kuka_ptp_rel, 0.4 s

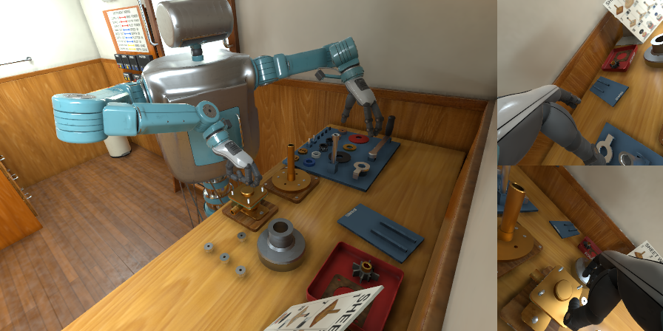R joints 112 24 -108 133 -131 73 -85, 402 -19 956, 4 -1 -100, 91 41 3, 29, tips 16 16 107, 16 78 107, 6 44 74. L joints 121 86 -98 128 75 -73 44, 444 357 1052, 0 0 -100, -100 0 0, 96, tips 15 12 123, 24 -106 124, 6 -106 125. Torso joints 277. Base. Camera 959 -231 1397, -78 33 -54, 44 89 -9

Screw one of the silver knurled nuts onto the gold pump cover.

R: PTP_REL {A1 0.85, A2 0.84, A3 0.58, A4 0.22, A5 1.24, A6 -0.25, A7 -0.90}
R: SET_index({index_x 0.1, index_y 0.6, index_z 1.5})
